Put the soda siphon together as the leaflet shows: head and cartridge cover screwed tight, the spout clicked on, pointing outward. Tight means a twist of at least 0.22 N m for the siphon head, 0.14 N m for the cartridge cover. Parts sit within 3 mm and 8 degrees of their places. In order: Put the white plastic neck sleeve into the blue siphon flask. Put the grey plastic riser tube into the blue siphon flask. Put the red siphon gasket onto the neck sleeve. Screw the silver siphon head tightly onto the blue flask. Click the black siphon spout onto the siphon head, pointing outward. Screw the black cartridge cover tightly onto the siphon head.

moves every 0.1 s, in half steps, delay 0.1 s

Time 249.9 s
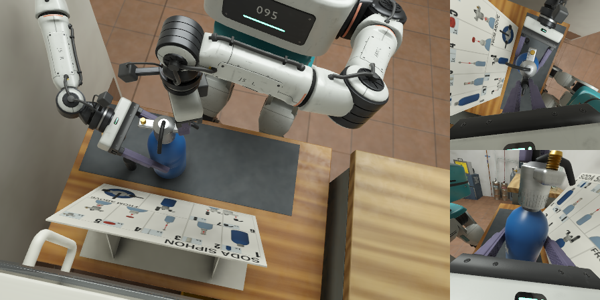C567 R487704331589537473471500404092e413654419 L492667332499600500473500596021e565617325

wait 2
L499516498
L499506498
L501502498
L502498499
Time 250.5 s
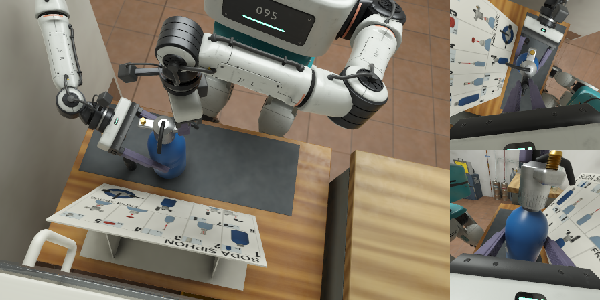C567 R487704331589537473471500404092e413654419 L492667332500600500473500596021e565618325

L500496500
L500494500
hold
hold
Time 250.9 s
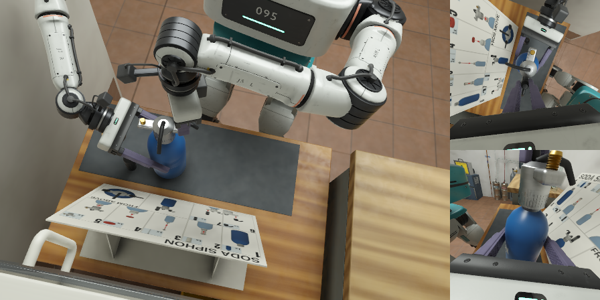C567 R487704331589537474472500404092e413654419 L492667332500600500473500596021e565618325

L502494499500500500525
hold
hold
hold
hold
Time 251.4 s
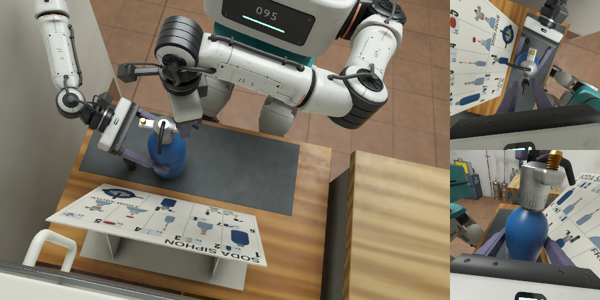C567 R488704331589537473471500404092e413654419 L492666332500600500473500596046e565617325

hold
L500500500
L500484500e500486506
L502468499500496500500e501476510
L511456495500476500500
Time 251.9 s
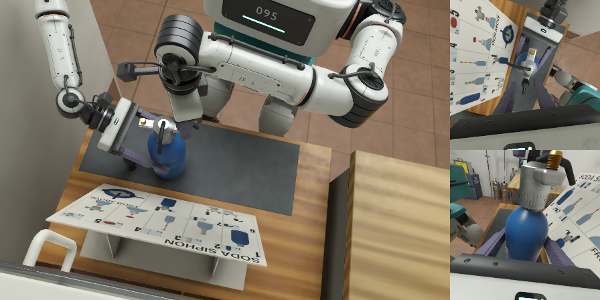C567 R488704331589537473471500404092e413654419 L492664332500600500473500596046e565616326

L525456485500452500500
L551478468500436500500e555470488
L576502451500426500500e583474478
L587512446500422500500e590488474
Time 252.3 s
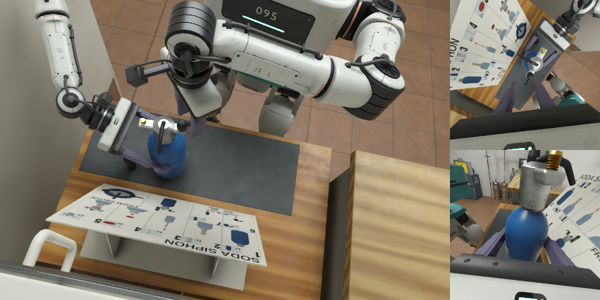C567 R487704331589537473471500404092e413654419 L499657328500600500444500583046e571610325

L587512446502422499500e587498477
L585512446502422499500e582502482
L585512446499424498500e582504489
L586512448499424498500e579502496
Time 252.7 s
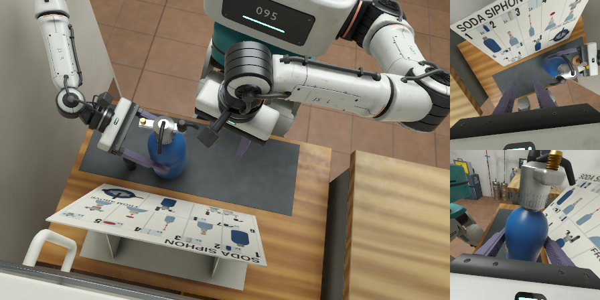C567 R487704331589537473471500404092e413654419 L516659317499600500410499543046e592609320

L582512449499426498500e574504499
L571510456499436498500e563506502
L559508464500448500500e549504504
L541506475500464500500
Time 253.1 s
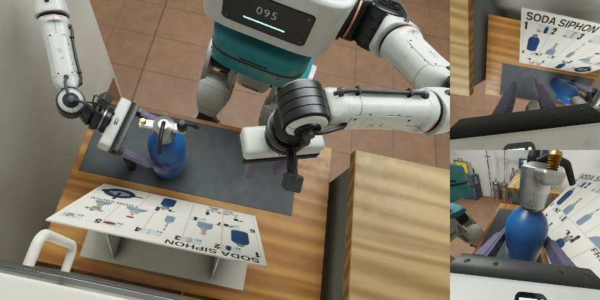C567 R487704331589537473471500404092e413654419 L536662304499600500402499481046e608610319

L525504485501478498500
L511502493499490498500
hold
L500500500500500500500
